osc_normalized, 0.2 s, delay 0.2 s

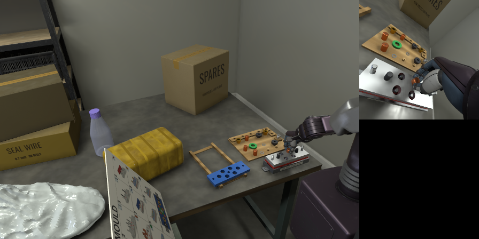R 483 -161 57, 4 0 -100, 99 -11 4, 8, tips 11 29 104, 20 50 106, 5 49 105, -9 36 47, -18 35 42. Base. Camera -256 405 741, 84 -14 -52, -20 -98 -7

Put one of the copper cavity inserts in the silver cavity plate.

[0.000, 0.000, 0.000, 0.000, 0.000, 0.000, 0.67, -0.006, -0.049, 0.009, 0.002, 0.044, 0.007, 0.000, 0.033, 0.006, 0.000, 0.000, 0.000, 0.000, 0.000, 0.000, 0.000, 0.000, 0.000]
